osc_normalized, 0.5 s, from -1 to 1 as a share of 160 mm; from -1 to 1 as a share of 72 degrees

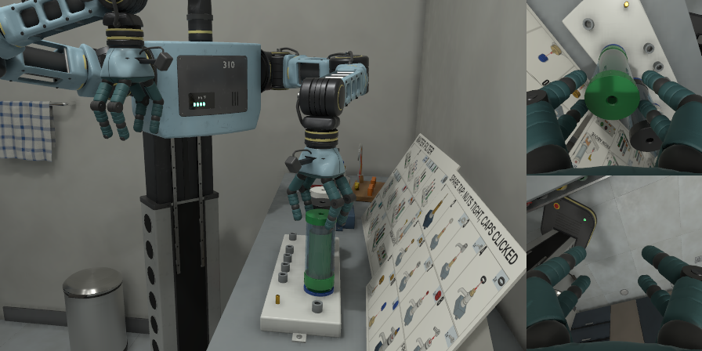R 352 -304 350, -1 0 -100, 45 -89 0, 56, tips 19 -36 131, 19 36 131, -19 36 131, -19 -36 131. L 524 -18 182, 0 1 -100, -98 -18 0, 56, tips 19 36 131, 19 -36 131, -19 -37 131, -19 36 131. Base. Camera 1125 -582 464, -79 57 -24, 59 81 0

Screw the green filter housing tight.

[0.000, 0.003, 0.001, 0.000, 0.000, 0.000, -0.02, 0.000, 0.000, 0.000, 0.000, 0.000, 0.000, 0.000, 0.000, 0.000, 0.000, 0.000, 0.000, -0.001, 0.001, -0.002, 0.001, -0.005, 0.817, -0.01, 0.000, 0.000, 0.000, 0.000, 0.000, 0.000, 0.000, 0.007, 0.003, 0.000, 0.000, 0.000, 0.000, 0.000, 0.000]
